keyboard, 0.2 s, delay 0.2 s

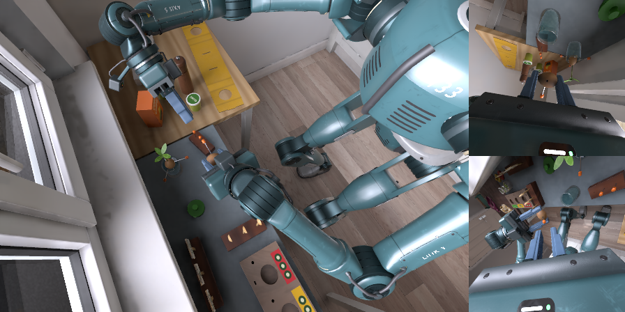R -117 476 296, 49 70 -51, -20 66 72, 17. L -60 552 222, -46 65 60, -80 -2 -59, 35. Base. Camera 717, -2 92 38, 100 2 0

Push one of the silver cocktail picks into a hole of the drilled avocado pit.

R> d4 f4 s6 L> w1 x35
